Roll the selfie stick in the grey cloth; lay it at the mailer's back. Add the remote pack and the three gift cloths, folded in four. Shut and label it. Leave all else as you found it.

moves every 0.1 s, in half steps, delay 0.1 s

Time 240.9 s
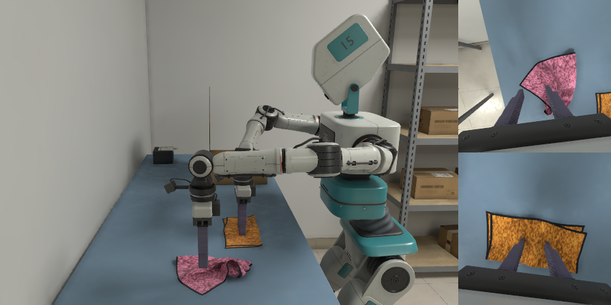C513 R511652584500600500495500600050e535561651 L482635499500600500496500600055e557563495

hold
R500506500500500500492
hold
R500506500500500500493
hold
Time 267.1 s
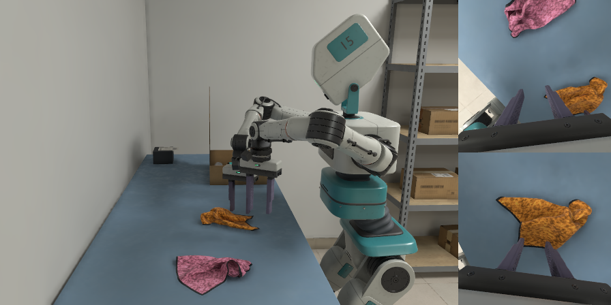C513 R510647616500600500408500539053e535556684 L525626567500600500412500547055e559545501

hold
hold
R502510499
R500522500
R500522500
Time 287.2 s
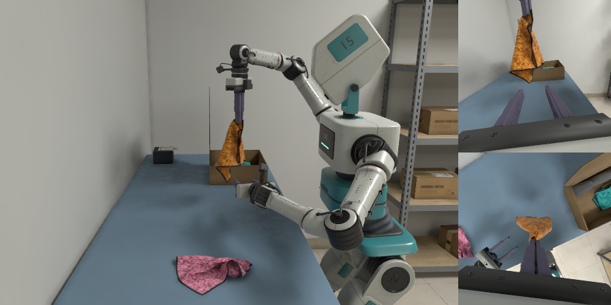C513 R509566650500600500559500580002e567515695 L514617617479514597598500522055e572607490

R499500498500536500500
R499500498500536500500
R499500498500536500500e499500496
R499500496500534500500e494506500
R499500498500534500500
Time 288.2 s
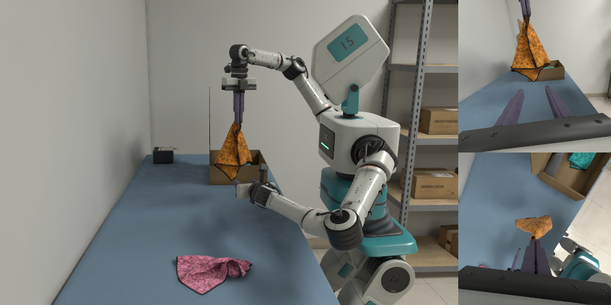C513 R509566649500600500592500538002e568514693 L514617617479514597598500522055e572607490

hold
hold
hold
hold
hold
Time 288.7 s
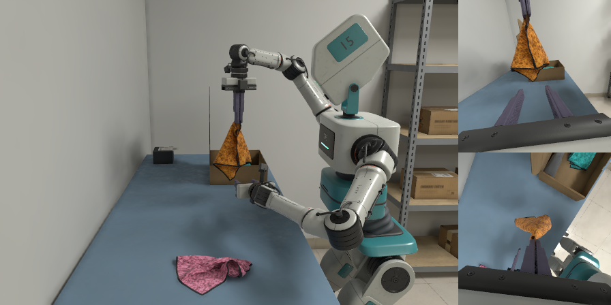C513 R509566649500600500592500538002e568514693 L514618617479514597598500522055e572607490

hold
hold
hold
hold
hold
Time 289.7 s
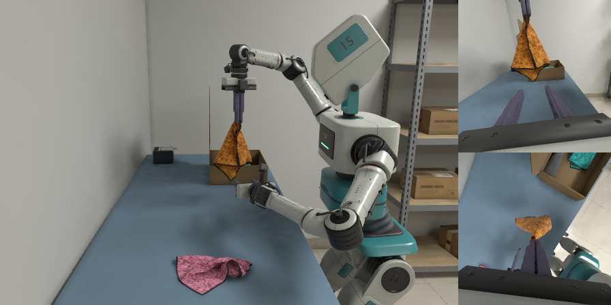C513 R509566649500600500592500538002e568514693 L514618617479514597598500522055e572607490

hold
hold
hold
hold
hold
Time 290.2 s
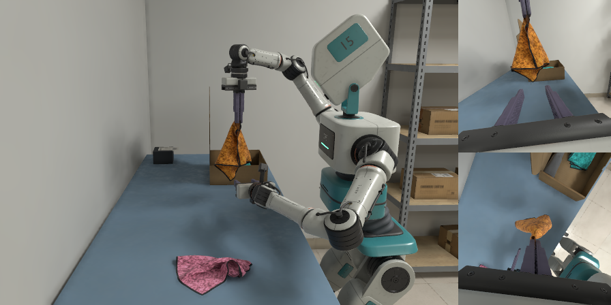C513 R509566649500600500592500538002e568514693 L514617617479514597598500522055e572607490

hold
hold
hold
hold
hold
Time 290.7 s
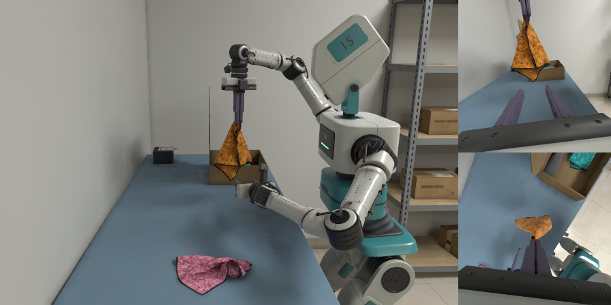C513 R509566649500600500592500538002e568514693 L514617617479514597598500522055e572607490

hold
R500496500 L500496500
R500488500e498488501 L500486500e500486500
R500472500e498472501 L500474500e500470500
R500460500e499462498 L500460500e500460500
R500450500e500460496 L500450500e497454499
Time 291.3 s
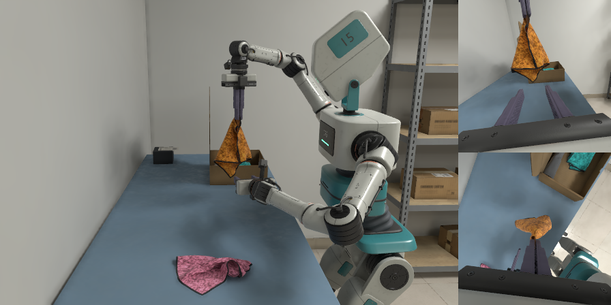C513 R509560649500600500592500538002e568509693 L514612617479514597598500522055e572602490

R500454500e499460498 L500454500e497456499
R500460500e499460498 L500460500e500460500
R500464500e500460500 L501464502e500462500
R500462500e500460500 L501462502e500462500
R500462500e500460500 L500462500e500462500
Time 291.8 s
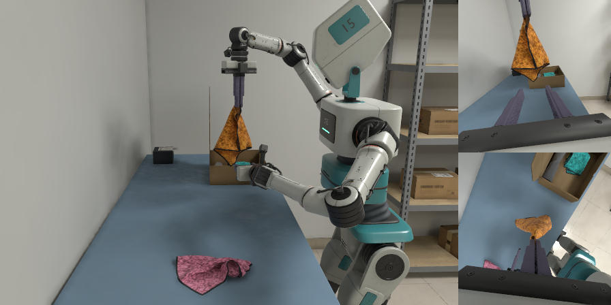C513 R509548649500600500592500539002e568498692 L514600617479514597598500522055e571590490

R500462500e498462501 L500462500e500462500
R500468500e499462503 L500468500e503466501
R500482500e500470504 L500482500e503478503
R500494500 Le503492501
hold
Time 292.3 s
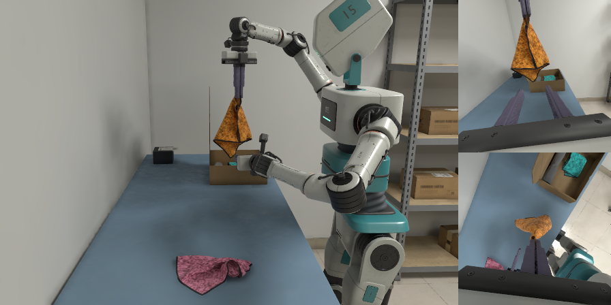C513 R509542649500600500592501538002e568490693 L514593617479514597598500522055e572583491

hold
hold
hold
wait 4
R497498499500506500500 L497498503504500500497
R497496497500514500500 L495496508507498502494
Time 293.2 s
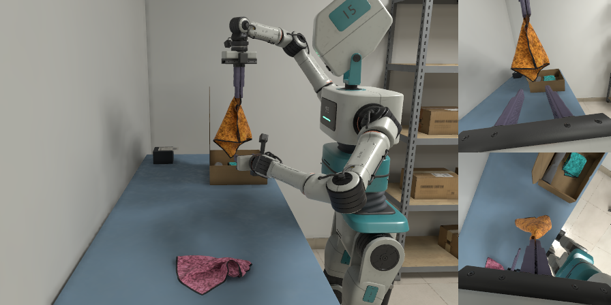C513 R509542649500600500593500538002e568490693 L514593617479514597598500522055e572584491

R494494496500520500500 L490496514511496502500
R492492495500524500500e491502488 L488494519515496505497
R489492493502526499500e489504487 L488494519517494505500
R489494493502526499500e494498483 L487494517517494505496
R491494493500526500500 L487496517515494505500
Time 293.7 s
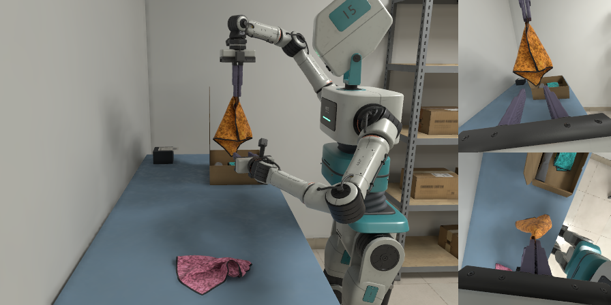C513 R506540647500600500598500518002e566490689 L511592622475501597597500525042e574595498

R491492493500528500500 L487494517517494505497
R490492495500528500500 L485494518517494505500
R489492493500526500500 L487494517517494505497
R491492493500526500500 L487492517515494505500
R491492493500526500500 L487492517515494505500
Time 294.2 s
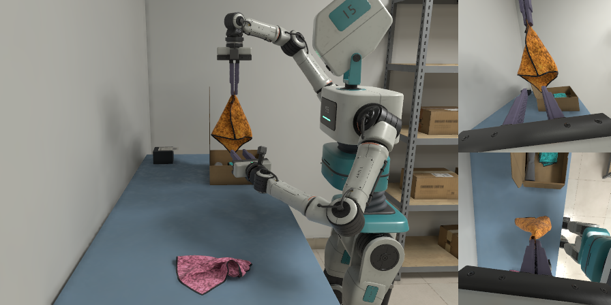C513 R504538645500600500600500492002e564489684 L507590626470485594595500530036e579609509

R491492493500526500500 L487492517517494505500
R492492495500526500500 L487494517515494505495
R492492495500526500500 L487492517515494505500
R489492493500526500500 L487490517515494505500
R489492493500526500500 L487490517515494507500
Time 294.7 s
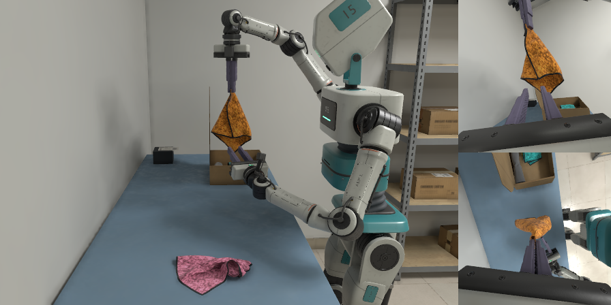C513 R501535643500600500594500467002e563489679 L504588631466470589593500536031e583619524

R491492493500526500500 L487490517515494507496
R491492493500526500500 L489490517515494505500
R491492493501526502500 L489488517515494505500
R491492493501526502500 L487488516515494507500
R491492493500526500500 L488490515515494505497
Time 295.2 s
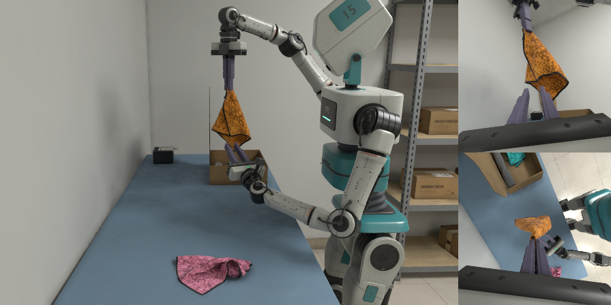C513 R498533641500600500583500444002e561490674 L500585636464455581591501541027e587624542

R492494496500522500500 L492490512512494504500
R495498498500514500500 L493492509508496504500
R497498497500508500500
hold
L500500500
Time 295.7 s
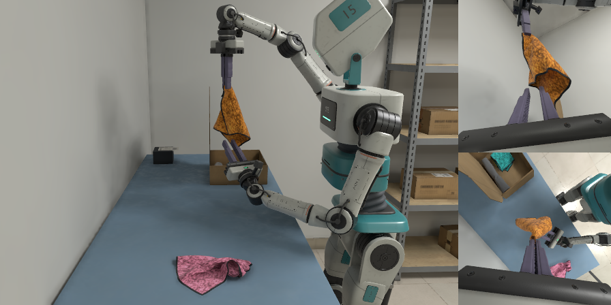C513 R497532640500600500574500432002e560491671 L498583638463447576590500544024e588625549

hold
hold
hold
hold
hold
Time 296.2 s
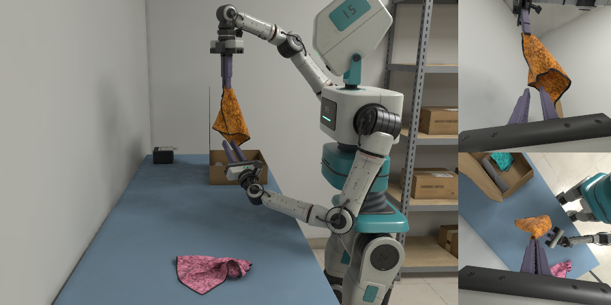C513 R497532640500600500574500432002e560491671 L498583639463447576590500544024e588625549

hold
hold
hold
hold
hold
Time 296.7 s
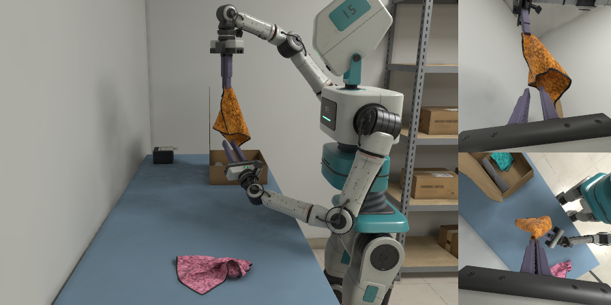C513 R497532640500600500574500432002e560491671 L498583639463447576590500544024e588625549

hold
hold
hold
hold
hold
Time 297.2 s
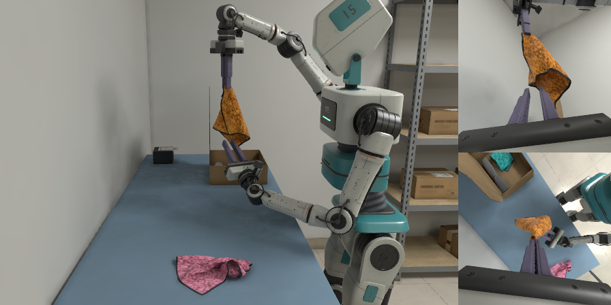C513 R497532640500600500574500432002e560491671 L498583638463447576590500544024e588625549

hold
hold
hold
L498500505503496501500
L495498508505492502500
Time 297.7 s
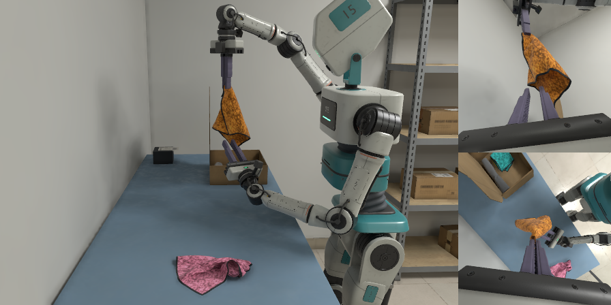C513 R497532640500600500574500432002e560491671 L498583639462447576589500545024e588625550

Le498500507
Le488498485
L497502499e487496481
L494500507503494501500e500500513
L488498515506488504500
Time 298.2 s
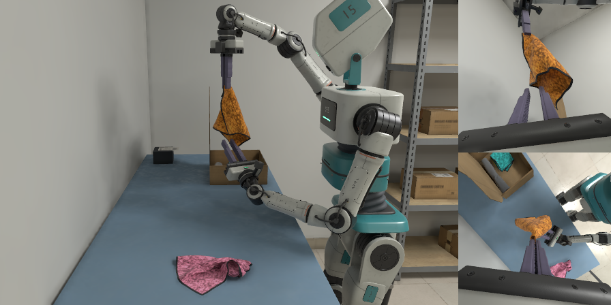C513 R497532640500600500574500432002e560491671 L497583640460444573587500549024e587625551

R501500502 L492498512506490504500e505500532
L497500503e495498498
Le485496478
Le483496472
L497498503503496501500e488496490
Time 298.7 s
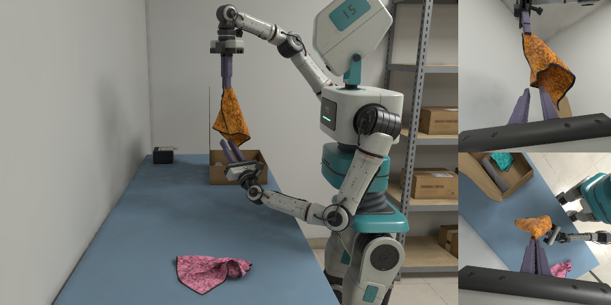C513 R497532640500600500574500432002e560491671 L496583642457442569585500553024e586624551

L491498510505488502500
L487496516506486504500
L485492516506490504500
L484486514503492503500
L483478513503492501500e488494519
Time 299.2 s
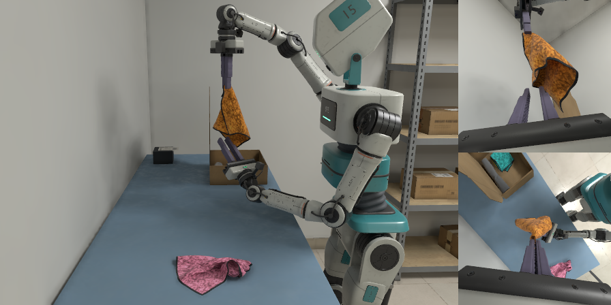C513 R497532640500600500574500432002e560491671 L492580645453437562580501561024e586623560

L483474513503494501500e483492511
L486470514503494501500e483492511
L487470511e488492513
L490472508500498500500e489492510
L492474507e489494506
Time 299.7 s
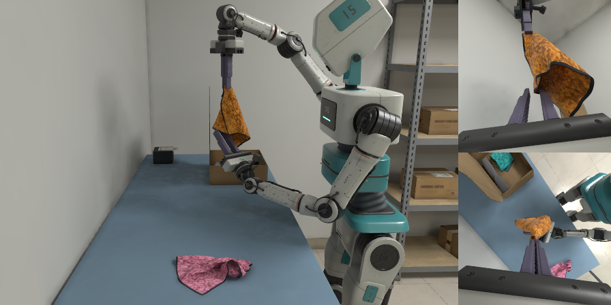C513 R497532640500600500574500433002e560491671 L488573648451436559577500564024e581621564

L496480506
L497488503
L498494501
hold
hold
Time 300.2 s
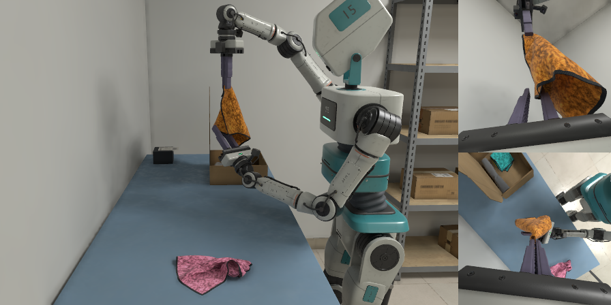C513 R497532640500600500574500432002e560491671 L488570649451436559577500564024e580621564

hold
L498500501500500500496
L495500504500500500492
L498498507
L500498506500500500492
L501500504500500500494
L501500502
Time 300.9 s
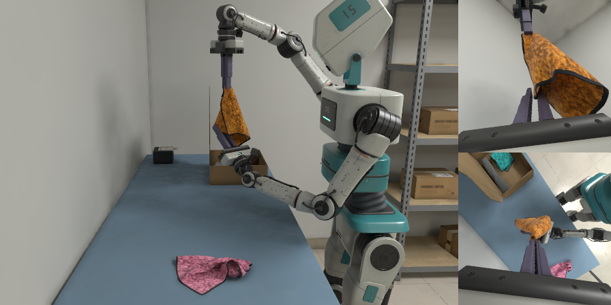C513 R497532640500600500574500432002e560491671 L487569650451436559577500564010e580620565

hold
L500500500500500500496
hold
L500500500500500500497
hold
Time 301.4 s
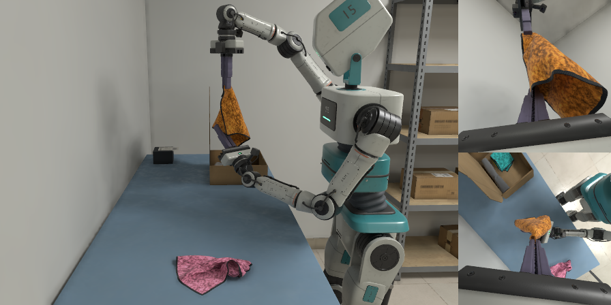C513 R497532640500600500574500432002e560491671 L487569651451436559577500564002e580620565

hold
hold
hold
hold
hold
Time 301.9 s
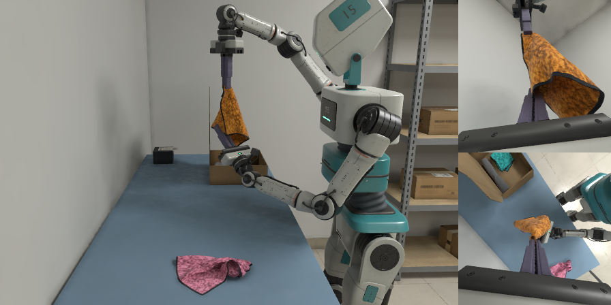C513 R497532640500600500574500432002e560491671 L487569651451436559577500564002e580620565

hold
hold
hold
hold
hold
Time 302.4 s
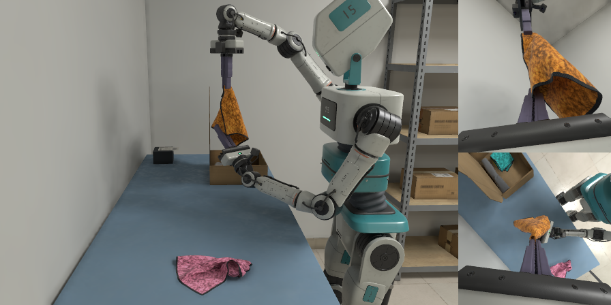C513 R497532640500600500574500432002e560491671 L487569651451436559577500564002e580620565

hold
hold
hold
hold
hold
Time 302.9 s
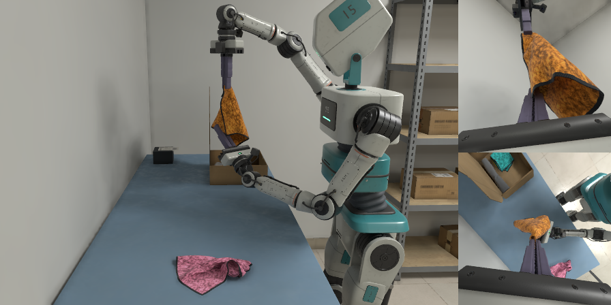C513 R497532640500600500574500432002e560491671 L487569651451436559577500564002e580620565

hold
R499502496500492500500 L501504491497502499500
R498504494500484500500 L504506482495504498500
R498504490500474500500 L504510471493504494500
R497506486500468500500 L506514464491506493500
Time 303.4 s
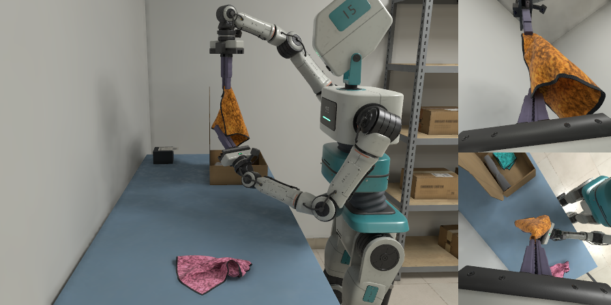C513 R497533639500600500579500439002e559492671 L488570648451438561578501563002e580621559

R495508487500464500500 L506514459489508493500
R494510485500464500500 L506512459489508493500
R497510486500464500500 L507514461489508493500
R497508486500464500500 L506514459491508493500
R495510487500464500500 L504512460491508493500
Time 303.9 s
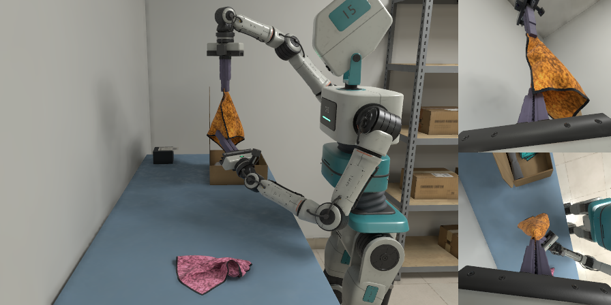C513 R496535636500600500595500470002e557494670 L489574637451449570582501557002e579621539

R494510485500464500500 L503510461489506493500
R495510487500464500500 L503510461489506493500
R497510486500464500500 L505512462489508493500
R495512487500464500500 L503510461488508492500
R494512485500464500500 L503510461488508492500
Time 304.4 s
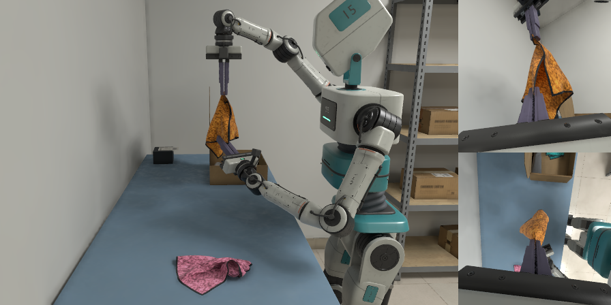C513 R494538632500600501600500505002e554496668 L490577626453460578585501552002e576614520

R494512485500464500500 L501510461487508494500
R494514485500464500500 L501510461485506495500
R494514485500466500500 L501510461485506493500
R494514485500466500500 L501510461486506492500e489440440
R494516485498464501500 L501510461486508492500e490438444
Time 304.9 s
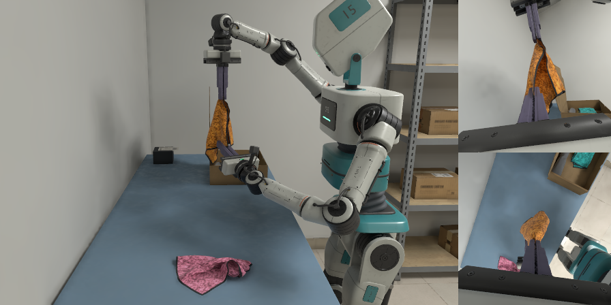C513 R493542628500600501592499538002e552499666 L491580615455474586588501547002e574600502

R495516487498464501500 L498510460485508493500e493440452
R495516487500464500500 L498510460485506495500e495440457
R494516485501464502500 L498510460485506495500e496440461
R494518485501464502500 L497510463485506493500
R495516487500464500500 L497510463485506493500
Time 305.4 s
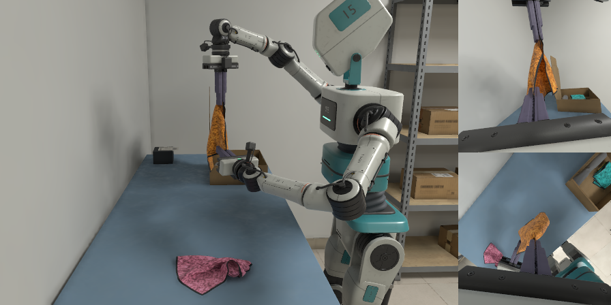C513 R491546623500600500573500568002e550501665 L490583603459489591591501541002e573584490

R495516487500464500500 L497508463485506493500
R493518488500466500500 L497508463485506493500
R493518488500466500500 L500506464485508493500
R495516487500464500500 L498506467485508493500
R495516487500464500500 L498506467485506493500
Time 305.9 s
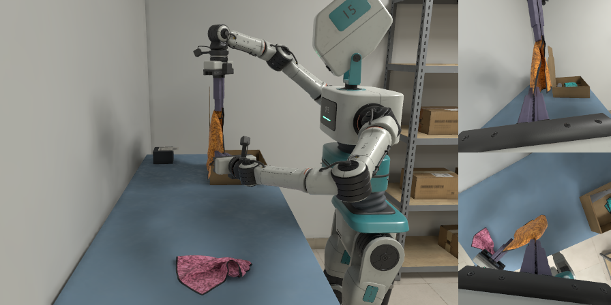C513 R490551620500600500546500589002e547504663 L489585593465505593593500536002e573570485

R494514489500468500500 L500504470485506495500
R495508493500480500500 L499502481490504497500
hold
hold
L500500500
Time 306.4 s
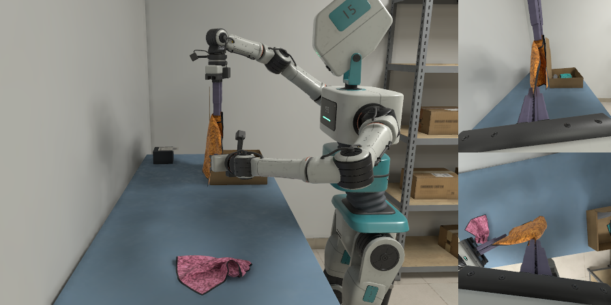C513 R489554618500600500528500596002e546506662 L489586588468515594595500532002e573565484

hold
hold
hold
hold
hold
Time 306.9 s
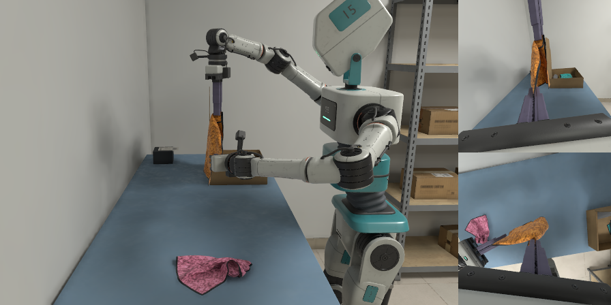C513 R489554618500600500528500596002e546506662 L489585588468514594595500532002e573565484

hold
hold
hold
hold
hold
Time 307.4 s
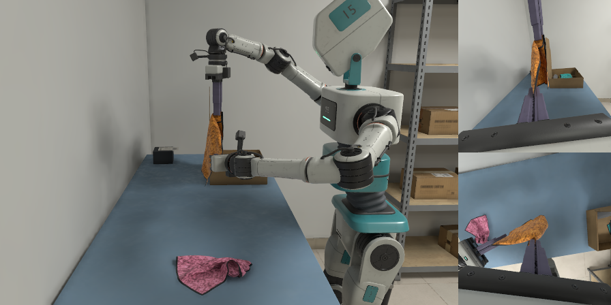C513 R489554618500600500528500596002e546506662 L489586588468514594595500532002e573565484

hold
hold
hold
hold
hold
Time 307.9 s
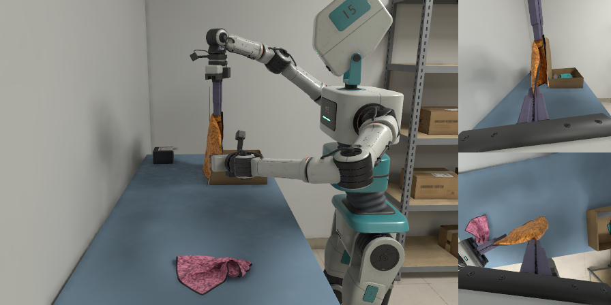C513 R489554618500600500528500596002e546506662 L489586588468514594595500532002e573565484

hold
hold
hold
hold
hold
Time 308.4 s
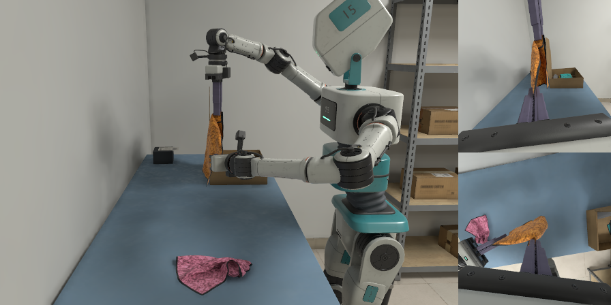C513 R489554618500600500528500596002e546506662 L489586588468514594595500532002e573565484

hold
hold
hold
R498508494501484502500 L499502485493502498500
R494516489501468502500 L498502471483504495500
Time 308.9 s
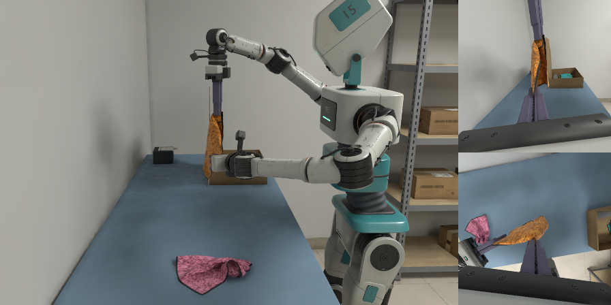C513 R489554617500600500523500597002e546506662 L489586587468516593595501532002e573564483

R494518489500464500500 L495502463481506494500
R493516488500464500500 L496502465483506495500
R493516488500464500500 L497500469483508495500
R494516489500464500500 L497498469481508494500
R494518489500464500500 L497498469481506494500
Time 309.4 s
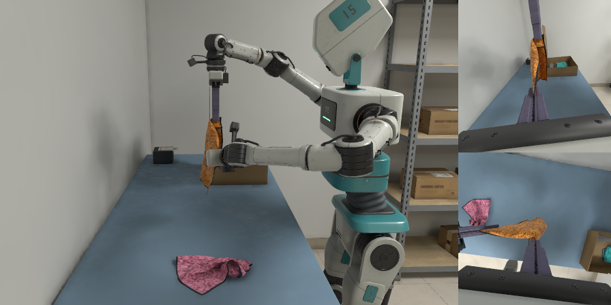C513 R487559614500600500488500599002e544510659 L488586578475534591597501526002e572556483

R494518489500464500500 L497498469483506495500
R494516489500464500500 L496496472483506495500
R494516489500464500500 L497496474483506495500
R495514491500464500500 L497496475482506496500
R495514491500464500500 L498494477482506496500e486472509
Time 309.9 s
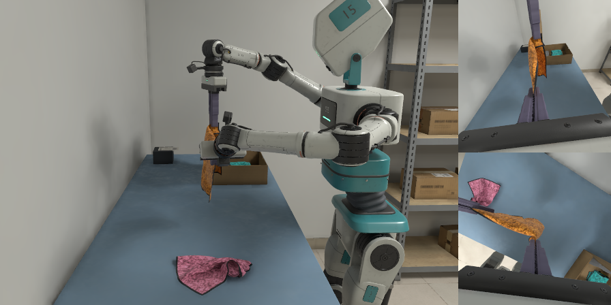C513 R485564611500600500455500589002e542513657 L487585570482549585598501521002e569551484

R495514493500466500500e502504495 L497494480482506496500e483470513
R497514492500466500500 L498496482482506496500
R497512492501464502500 L498494482482506496500
R497512492498464501500 L496490482482506496500
R496514495498464501500 L498490484482506498500
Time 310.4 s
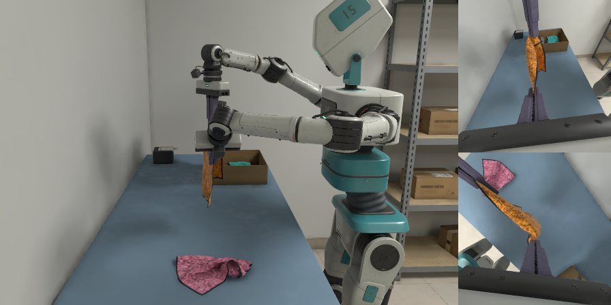C513 R484568609500600500427500569002e542515656 L486583564488564576599500515002e565544488

R496514495500464500500 L496488484482504498500
R497512492500464500500 L496486484482504498500
R497510492500464500500 L498486484482506498500
R496510495500464500500 L499486485482506498500
R497512497500464500500 L497484486480506499500
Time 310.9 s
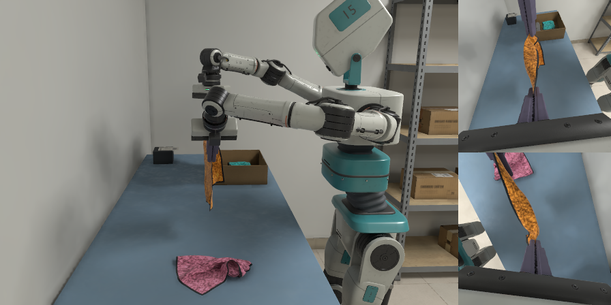C513 R483571607500600500408500539002e541518655 L485579560493576564599501510002e561537492

R497512497500464500500 L497482486480506499500
R497510497500464500500 L498480488482506498500
R498510494500464500500 L498480490482506498500
R499510496500466500500 L497482491482504498500
R497508499500472500500 L497484492484504497500
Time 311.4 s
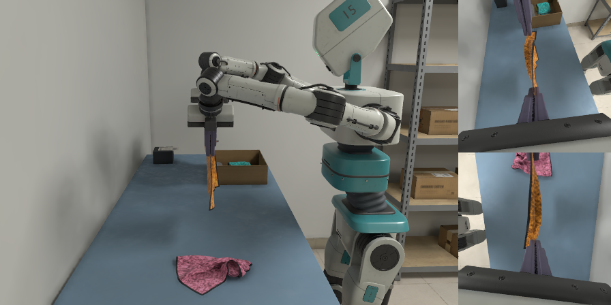C513 R483574606500600499400500506002e540520654 L485574557497587550600500506002e556530499

R497506499500480500500 L499488496489504498500
L499492498
hold
hold
hold
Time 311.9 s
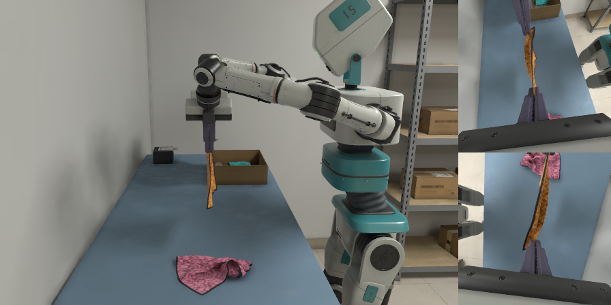C513 R482575606500600499400500497002e539521654 L484572556499589545600500504002e555528502

R500500500502498499500
hold
hold
R501500502
R501506502e501500508 L500506500e502502499
